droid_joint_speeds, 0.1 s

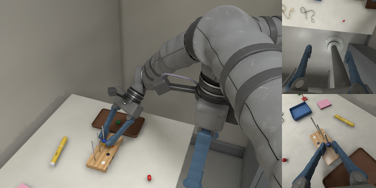R joints 97 -14 140 85 100 79 23, 668 -235 39, 51 49 -70, 70 -71 1, 23. L joints 113 25 -96 112 -102 104 -149, 414 38 305, 0 0 -100, -37 -93 0, 124. Camera 520 381 724, 4 -79 -62, -100 -5 0

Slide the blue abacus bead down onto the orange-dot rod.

[0.07, 0.02, -0.01, 0.14, -0.06, 0.10, -0.11, 0.75, 0.00, 0.00, 0.00, 0.00, 0.00, 0.00, 0.00, 0.00]
